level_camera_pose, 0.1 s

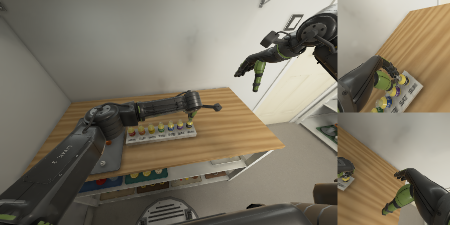R 317 240 418, 0 100 0, -15 0 99, 96, tips 15 -12 123, 21 106 124, 4 106 125, -13 107 122, -28 104 102. L 121 466 421, 0 100 0, -20 0 -98, 7, tips 15 -34 124, 24 -55 126, 6 -57 125, -10 -41 61, -21 -40 56. Base. Camera 1360, 0 71 70, 100 0 0
R579560355500600500485500599096t500500500i500500500m500500500r500500500l500500500 L530616355500600500480500402007t500500500i500500500m500500500r500500500l500500500 B500500500

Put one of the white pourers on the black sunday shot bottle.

L530617355500600500480500402006i499500500m500501499r500500499l500500499
